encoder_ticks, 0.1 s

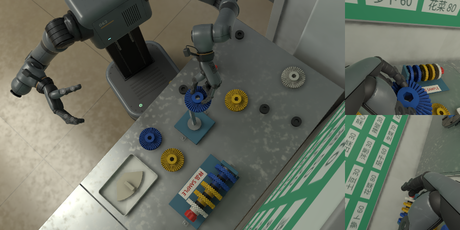R joints -26 33 60 143 -88 60 -88, 380 -306 390, 64 77 6, 74 -59 -34, 96, tips 17 -13 122, 29 106 124, 6 107 125, -18 107 121. L joints 42 49 -12 111 -122 80 -104, 573 72 285, 13 -67 -73, -95 -28 9, 23, tips 18 -19 123, 26 -71 125, 6 -45 63, -14 -43 57. Torso joints 579. Base. Camera 978 -138 1534, -31 7 -95, 55 82 -12
1758,2425,2734,3675,1045,2733,1046,96,17,-13,122,29,106,124,6,107,125,-18,107,121,2527,2605,1906,3315,661,2954,866,23,18,-19,123,26,-71,125,6,-45,63,-14,-43,57,579,0,0,2048

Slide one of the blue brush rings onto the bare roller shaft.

1757,2422,2734,3676,1045,2732,1044,96,17,-13,122,29,106,124,6,107,125,-18,107,121,2566,2568,1862,3301,624,2956,894,8,20,-27,122,25,-63,124,6,-45,64,-13,-43,56,580,0,0,2048
